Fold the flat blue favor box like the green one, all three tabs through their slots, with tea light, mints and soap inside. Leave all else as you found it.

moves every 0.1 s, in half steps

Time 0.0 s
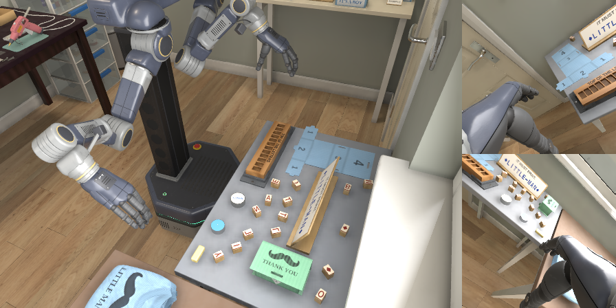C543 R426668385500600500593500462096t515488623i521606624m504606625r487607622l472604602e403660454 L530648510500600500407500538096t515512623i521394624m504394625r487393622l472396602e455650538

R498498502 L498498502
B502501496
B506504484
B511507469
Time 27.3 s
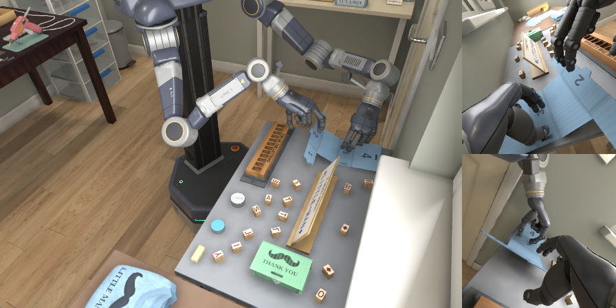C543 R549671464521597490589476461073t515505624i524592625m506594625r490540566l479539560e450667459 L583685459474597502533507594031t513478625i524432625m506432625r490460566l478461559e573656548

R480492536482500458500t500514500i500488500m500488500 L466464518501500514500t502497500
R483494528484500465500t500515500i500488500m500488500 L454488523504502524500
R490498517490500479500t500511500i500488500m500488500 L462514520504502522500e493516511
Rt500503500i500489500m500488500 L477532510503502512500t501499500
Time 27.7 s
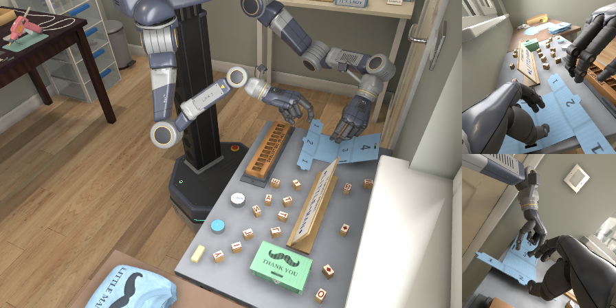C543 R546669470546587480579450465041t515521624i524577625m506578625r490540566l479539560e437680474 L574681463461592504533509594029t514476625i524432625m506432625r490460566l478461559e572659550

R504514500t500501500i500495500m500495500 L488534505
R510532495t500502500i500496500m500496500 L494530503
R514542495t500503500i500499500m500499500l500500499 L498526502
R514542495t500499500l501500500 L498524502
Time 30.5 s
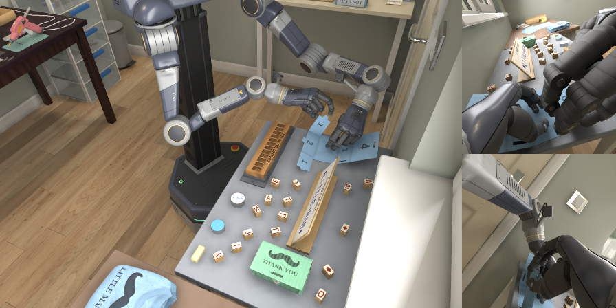C543 R567672478566571474566429474031t515524624i524569625m506570625r490540566l479539560e445682479 L573689463460591504533511594019t517467623i524432626m506434623r490459564l479461558e570662551

R468500447502500502500
R467512453503500508500
R472520461505500512500
R479524468505500514500
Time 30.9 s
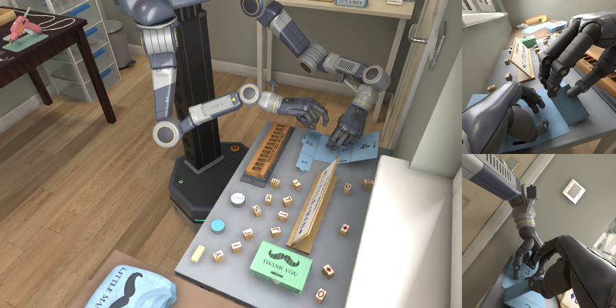C543 R560675468561575476570434472030t515525624i524569625m506570625r490540566l479539560e438681476 L573689463460592504533511594019t517467623i524432626m506434623r490459565l479461558e570662551

R483524476503500512500
R486524483503500510500 Ll500500501
R489522487505500510500t500499500
R493514493503500508500
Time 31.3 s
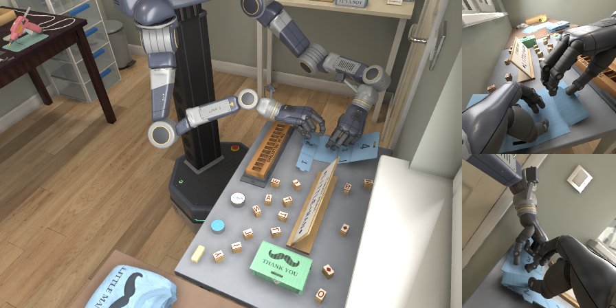C543 R558680464555580478575440471030t515525624i524569625m506570625r490540566l479539560e435679473 L573689463460592504533510594019t517468623i524432626m506434623r490459565l479461559e570662551

hold
R505488510497500494500
R514468523495500486500
R522458540494500482500e524514522
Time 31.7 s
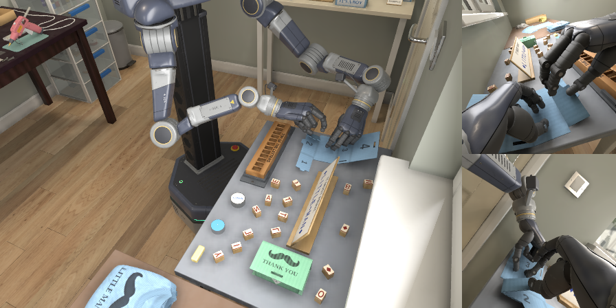C543 R560676467560576476571436472030t515524624i524569625m506570625r490540566l479539560e436680474 L573689463460592504533510594019t517468623i524432626m506434623r490459565l479461559e570662551

R530462555492500483500e533514527
R516476563495500486500
R494490563497500492500
R469500527500500500500
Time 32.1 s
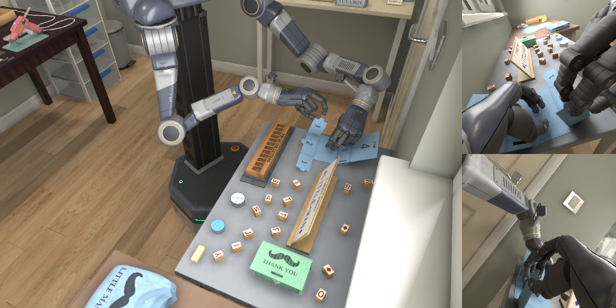C543 R561672480566571474566429474030t515524624i524569625m506570625r490540566l479539560e440684483 L573689463460591504533511594019t517467623i524432626m506434623r490459565l479461559e570662551

R447504477503500510500e458500500
R445508435508498517500e452476447
R451514415508494521500e454450406
R458518406506488523500e448426389
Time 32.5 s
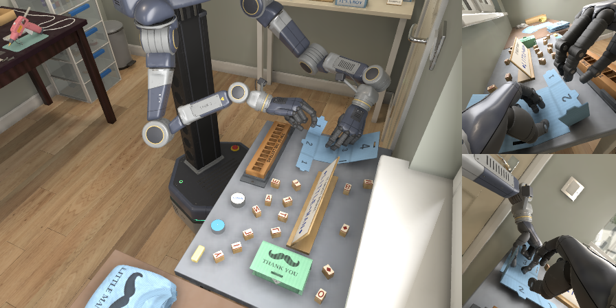C543 R550674465557580479575440474030t515524624i524569625m506570625r490540566l479539560e430679474 L573689463460591504533510594021t517469623i524432626m506434624r490459565l479461559e570662551

R462520405506484521500e444404387
R468518419506484516500e450402405
R474512438505488512500e463412429
R484506463505494508500
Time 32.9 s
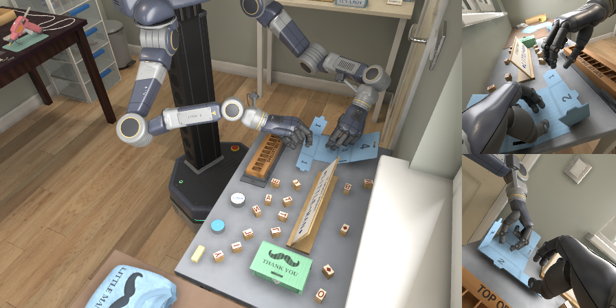C543 R544678449549586487584449480030t515524624i524569625m506570625r490540566l479539560e420659454 L573689463460592504533510594021t517469623i524432626m506434624r490459565l479461559e570662551

hold
hold
hold
hold
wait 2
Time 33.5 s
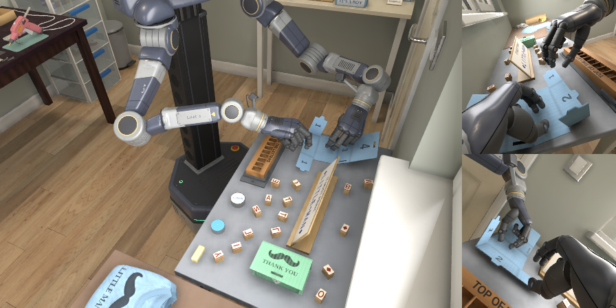C543 R543678449549587488584450480030t515524624i524569625m506570625r490540566l479539560e419657452 L573689463460592504533510594021t517469623i524432626m506434624r490459565l479461559e570662551

hold
R496516484
R495534466500498500500 L498514502
R498540464
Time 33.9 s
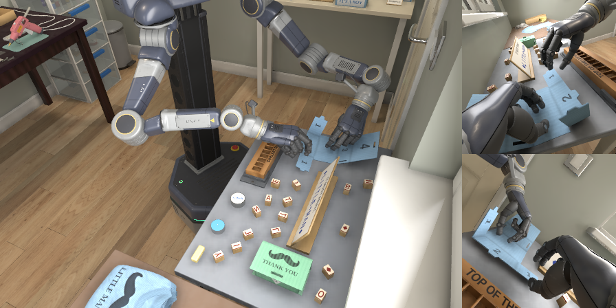C543 R543683444549587489584450480030t515524624i524569625m506570625r490540566l479539560e418655451 L573689463460591504533510594021t518469623i524432626m506434624r490459565l479461559e570661551

R505538473
R509524487
R508506495
R513494493
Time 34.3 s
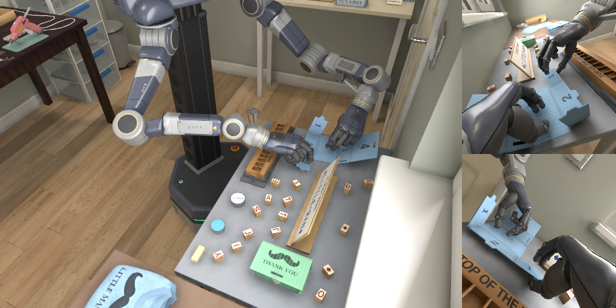C543 R544687441549587489584450480030t515525624i524569625m506570625r490540566l479539560e419654450 L573689463460592504533510594021t518469623i524432626m507434624r490459565l479461559e570661551

R521486490498500496500
R522470496496500484500
R517458504493500473500
R518452518491500467500
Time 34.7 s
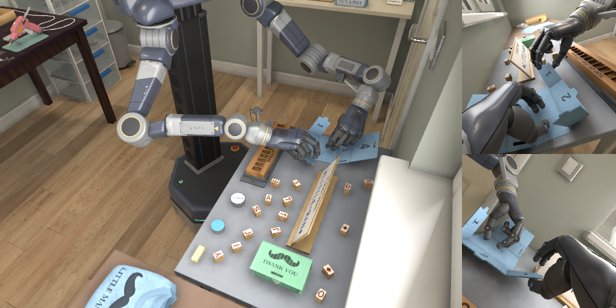C543 R549679440561578486576438482031t515524624i524569625m506570625r490540566l479539560e421658453 L573689463460592504533510594022t518469623i524432626m507434624r490459565l479461559e570661551

R521452530493500467500
R523462544t500501500
R524476556
R519494564500500504500
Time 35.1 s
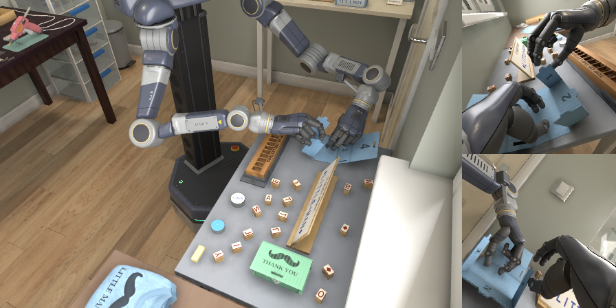C543 R555672451569571484569430484031t515524625i524569625m506570625r490540566l479539560e424671463 L573689463460592504533510594022t518469623i524432626m507434624r490459565l479461559e570661551

R512510563501502506500t500501500
R510522555501500510500
R508528543503500514500
R507528529503500514500
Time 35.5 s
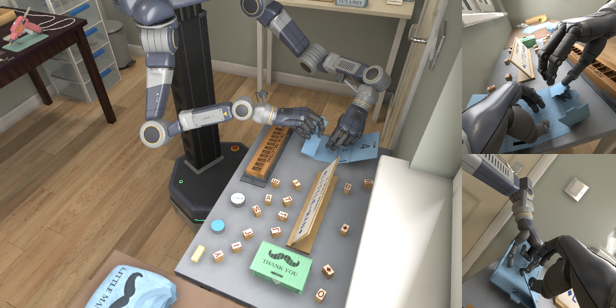C543 R556677462562577485575436482030t515525624i524569625m506570625r490540566l479539560e430677471 L573689463460591504533510594021t518469623i524432626m507433624r490459565l479461559e570661551

R506526521503500510500e512502497
R504524516503500508500e508502497
R503522514503500508500
R501514510t500499500
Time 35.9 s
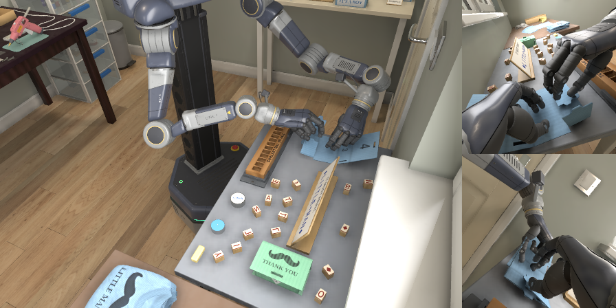C543 R557682465558581487578441481029t515525624i524569625m506570625r490540566l479539560e432678472 L573689463460591504533510594021t518469623i524432626m507433624r490459565l479461559e570662551

R498502500
R497480486497500494500
R493458471497500486500
R485452455496500482500
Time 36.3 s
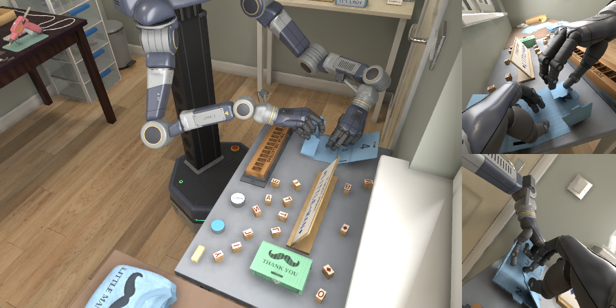C543 R556676461563576485574436482030t515524624i524569625m506570625r490540566l479539560e430677471 L573689463460591504533510594021t518469623i524432626m507433624r490459565l479461559e570662551

R480458444494500481500
R466476443497500486500
R453488451
R453486473503508510500
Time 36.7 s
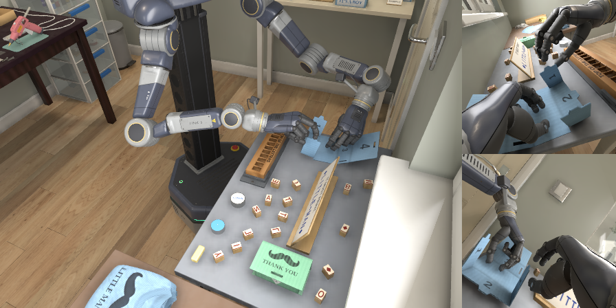C543 R550671450569571484569429484030t515524624i524569625m506570625r490540566l479539560e420671465 L573689463460591504533510594021t518469623i524432626m507433624r490459565l479461559e570662551

R461480492509514525500e494482481
R475476494511518533500e520472462
R487478491509518533500e537466452
R495486494506510519500
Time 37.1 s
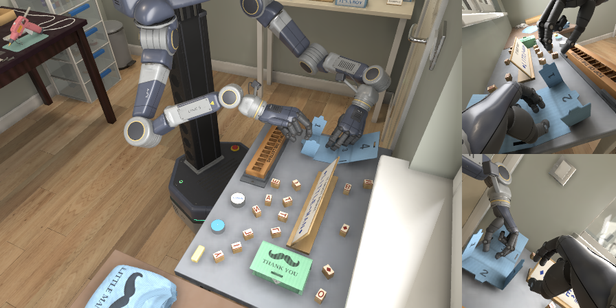C543 R543667448548586482580449470030t515524624i524569625m506570625r490540566l479539560e423666458 L573689463460591504533510594022t518469623i524432626m507434624r490459565l479461559e570661551

hold
hold
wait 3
R498500500
R498500500500500502500
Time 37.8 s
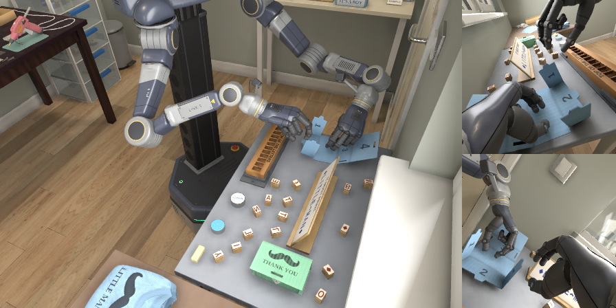C543 R542667447547586482581450469030t515524624i524569625m506570625r490540566l479539560e424665457 L573689463460592504533510594022t518469623i524432626m507434624r490459565l479461559e570661551

R500500500
hold
hold
R482498486501498506500t500496500i500504500m500504500 L498484504
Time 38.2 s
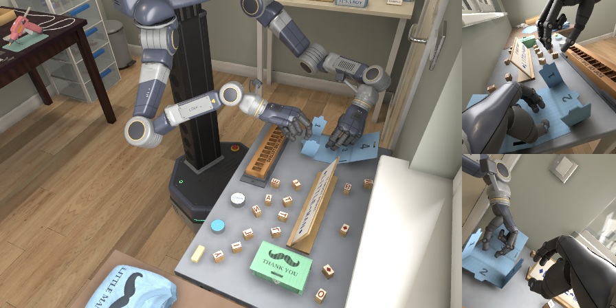C543 R542667447546587483581451469031t515524624i524569625m506570625r490540566l479539560e424664456 L573689463460591504533510594022t517470623i524432626m506433624r490459565l479461559e570661551

R463496470503496512500t500487500i500513500m500512500 L498452504t497506501i500499500m500498502r500500501
R443494454506494519500t500487500i500513500m500513500 L498418502t499505501i500498500m500497501
R430494441507492525500 L501404508500498498500t499504500i500497500m500497500
R418492430509490529500 L510412523499490492500
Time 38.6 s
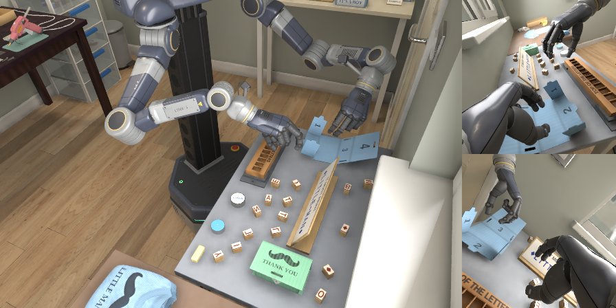C543 R528667435532594488590466472057t515511624i524583625m506583625r490540566l479539560e415652450 L573672464461592504532509594032t515476624i524430626m506429625r490459565l479461559e573658550

R412492425509488531500 L523432544499480486500
R412492425509488531500e464426484 L537462567498468476500t500501500e513518565
R414494428511488531500e478440486 L547486584497460470500
R421506436511490529500e489460491 L549494589497456468500
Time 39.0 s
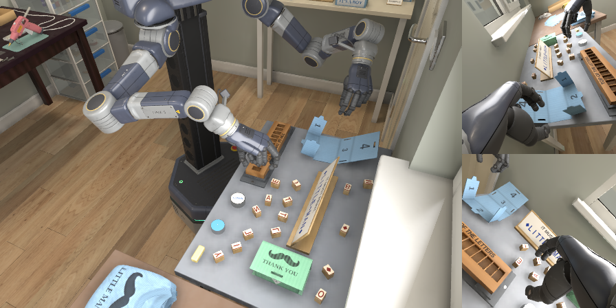C543 R510666420512599496597488478058t515510624i524583625m506583625r490540566l479539560e406636446 L581665477477597496511507599033t515477624i524429626m506429625r490459565l479461559e575662563

R430524443509492525500e499480494 L547498586499458468500
R445548457504494516500e496506504 L539500570499466472500
R463566474e491530515 L529500551500474480500
R476564484e495534515 L515498529501486490500
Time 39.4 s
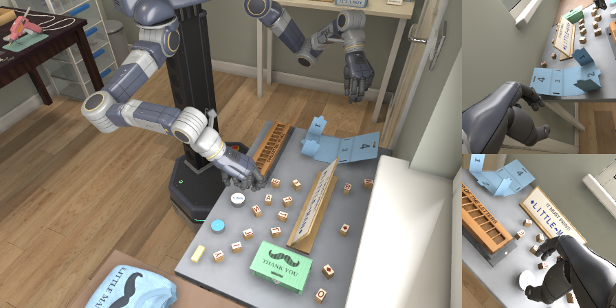C543 R497677409500600500598500481058t515510624i524583625m506583625r490540566l479539560e404637448 L591664493500600491484509598034t515478624i524429626m506429625r490459565l479461559e571668576

R485548491e495526513
R492526497 L500500502500500498500
hold
R500500502
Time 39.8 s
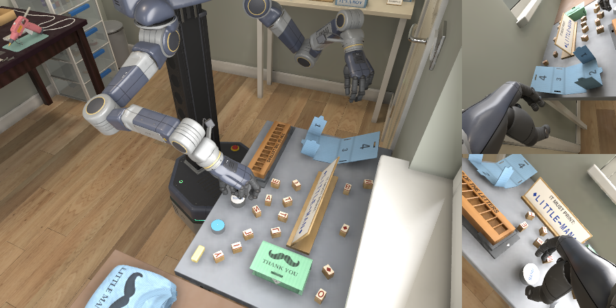C543 R496682408500600500598500481058t515510624i524583625m506583625r490540566l479539560e403640449 L591665494501600491484509598034t515478624i524429626m506429625r490459565l479461559e570669576

hold
hold
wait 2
R498496504
hold
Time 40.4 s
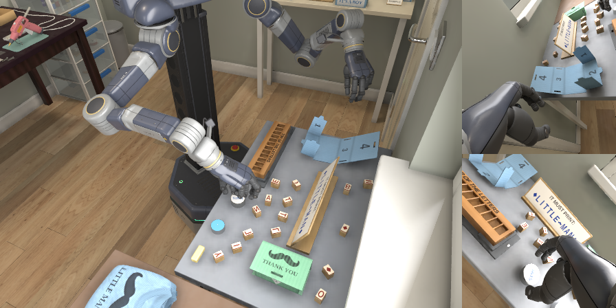C543 R496682409500600500598500481058t515510624i524583625m506583625r490540566l479539560e403640449 L591665494501600491484509598034t515478624i524429626m506429625r490459565l479461559e570669576

hold
hold
R498512500
R498526500
R498532502
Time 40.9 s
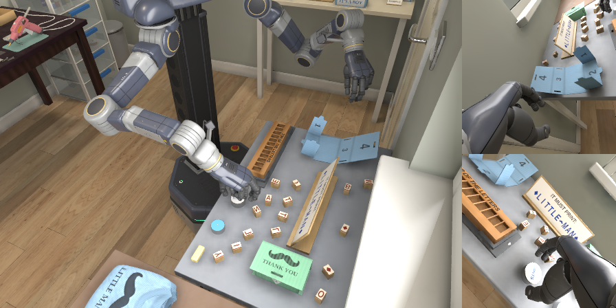C543 R495685408500600500598500481058t515510624i524583625m506583625r490540566l479539560e403642450 L592665494501600491484509598034t515478624i524429626m506429625r490459565l479461559e570669576

R498528502
R498516500
hold
R500498502
